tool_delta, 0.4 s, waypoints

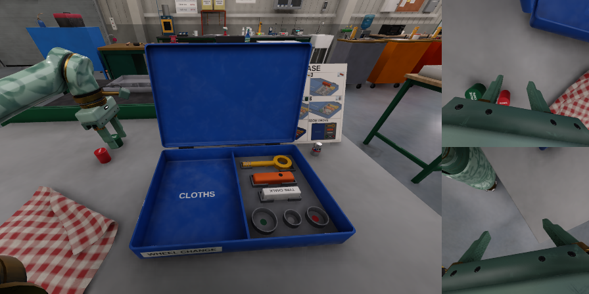R 402 252 -2, 0 100 1, 25 -1 97, 110. L -332 298 413, 11 99 1, 6 0 -100, 51. Base. Head 25 39. Camera 400, 0 62 78, 100 0 0

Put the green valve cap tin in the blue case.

L432420493501490499520 E499500
